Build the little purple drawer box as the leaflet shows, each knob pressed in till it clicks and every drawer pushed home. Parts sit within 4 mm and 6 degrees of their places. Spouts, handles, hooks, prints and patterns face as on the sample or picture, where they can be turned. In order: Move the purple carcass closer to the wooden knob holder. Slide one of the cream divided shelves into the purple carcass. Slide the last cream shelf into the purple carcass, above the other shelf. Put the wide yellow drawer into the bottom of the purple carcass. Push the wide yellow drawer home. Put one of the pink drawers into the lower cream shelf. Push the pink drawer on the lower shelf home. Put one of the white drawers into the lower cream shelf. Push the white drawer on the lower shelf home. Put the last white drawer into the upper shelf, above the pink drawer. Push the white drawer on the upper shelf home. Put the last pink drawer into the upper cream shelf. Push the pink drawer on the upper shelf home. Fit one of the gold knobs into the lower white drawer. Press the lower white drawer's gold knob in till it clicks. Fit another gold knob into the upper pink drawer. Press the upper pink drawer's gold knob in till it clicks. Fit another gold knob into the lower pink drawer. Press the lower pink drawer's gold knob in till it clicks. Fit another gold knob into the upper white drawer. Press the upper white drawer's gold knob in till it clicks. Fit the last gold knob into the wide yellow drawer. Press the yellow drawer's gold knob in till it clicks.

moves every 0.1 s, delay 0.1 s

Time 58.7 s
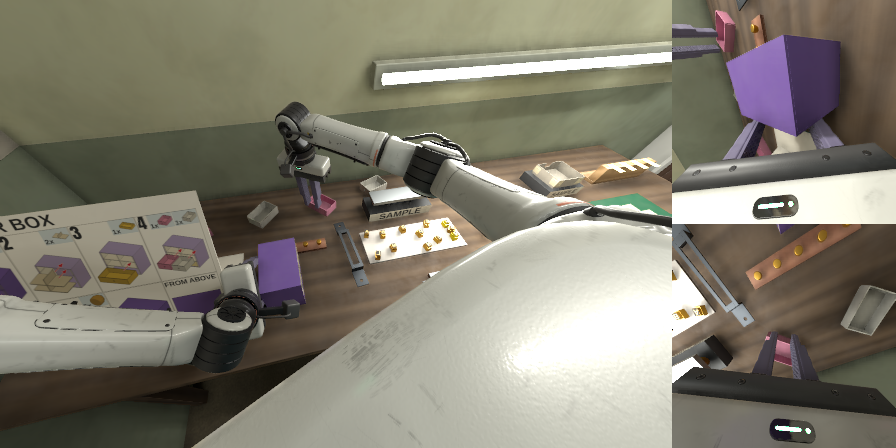C550 R485627380510599512412504546024e541563331 L455631316484570570516572432070e407539255

R495502543513514496500
R497508525508508498500
R499511508
R500508502
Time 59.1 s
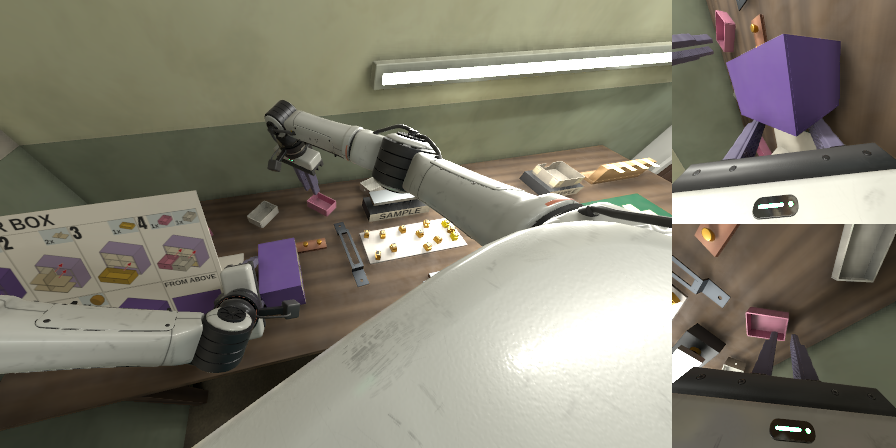C550 R484630392517596521419501558024e530560329 L455631316484570570516572432070e407539255

R499503500501500500500
hold
hold
hold
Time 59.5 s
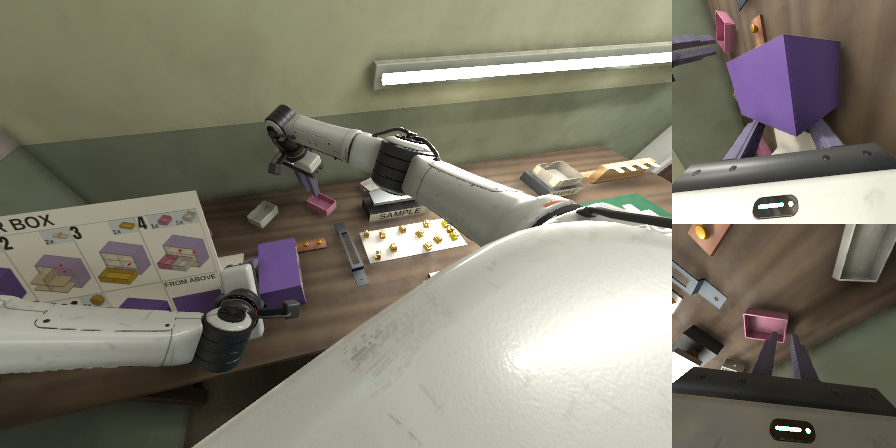C550 R483630392517596522419501558024e530561329 L455631316484570570516572432070e407539255

R500505500
R499511500
R499516500
R499519500
